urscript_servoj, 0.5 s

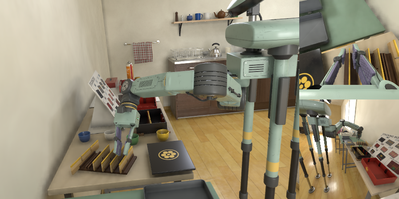R joints -70 113 92 120 -75 -103 54, 669 222 886, 14 67 -73, 98 -21 0, 19. Torso joints 575. Base. Camera 506 981 1290, 6 -96 -28, -100 -5 -7
servoj([-1.2165, 1.9781, 1.6013, 2.0994, -1.3148, -1.8021, 0.9449])
rq_move(215)
set_torso([0.575])
set_base([0.000, 0.000, 0.0000])

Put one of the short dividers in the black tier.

servoj([-1.2086, 1.9569, 1.6316, 2.1115, -1.2843, -1.7908, 0.9268])
